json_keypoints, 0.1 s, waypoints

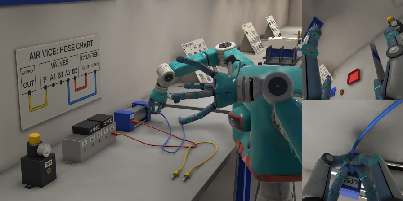R 406 -615 51, 22 -35 -91, 92 38 8, 13, tips 0 -12 122, 9 0 120, 0 14 123, -16 0 123. L 355 420 385, 97 -25 -7, -25 -97 -4, 126, tips 0 73 123, 73 0 123, 0 -73 123, -73 0 123. Base. Camera 434 1466 623, -1 -97 -24, -100 1 0
{"right": {"points": [379.4, -573.3, 159.8, 391.1, -621.4, 49.3, 421.3, -608.9, 51.9], "thumb": [0.0, -11.9, 121.6], "index": [8.7, 0.0, 120.4], "middle": [0.0, 14.4, 123.4], "ring": [-16.1, 0.0, 123.2]}, "left": {"points": [239.3, 449.8, 393.3, 336.8, 349.3, 381.7, 373.6, 490.6, 388.1], "thumb": [0.0, 72.7, 123.1], "index": [72.8, 0.0, 123.1], "middle": [0.0, -72.8, 123.1], "ring": [-72.8, 0.0, 123.1]}, "base": [0.0, 0.0, 0.000]}

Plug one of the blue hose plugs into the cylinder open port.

{"right": {"points": [380.9, -575.2, 159.1, 398.7, -621.0, 49.2, 417.1, -613.3, 50.8], "thumb": [0.0, -3.8, 115.6], "index": [-1.9, 0.0, 111.4], "middle": [0.0, -3.6, 110.4], "ring": [2.4, 0.0, 110.7]}, "left": {"points": [239.6, 449.2, 393.4, 337.1, 348.8, 381.7, 373.9, 490.0, 388.1]}, "base": [-0.8, 0.0, -0.001]}
